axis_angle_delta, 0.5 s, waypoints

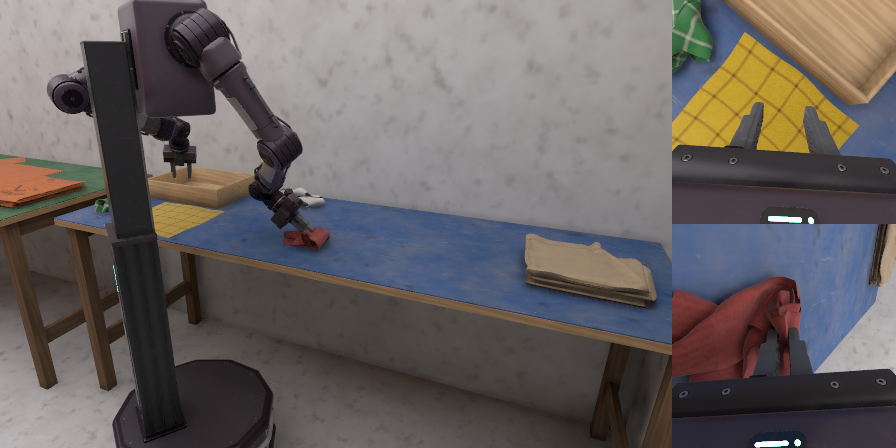R 400 -86 45, 51 -62 -60, 38 -46 80, 10. L 129 422 156, 8 46 -88, 94 -32 -8, 43. Base. Camera -232 -1310 576, 48 81 -35, 86 -51 0

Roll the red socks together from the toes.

right position: -0.1 0.1 0.4; rotation: -0.62 -0.73 0.28 0.1; gripper: 2.6
left position: 0.0 0.0 0.0; rotation: 0.34 -0.60 -0.72 0.2
base: 0.0 0.0 0.0
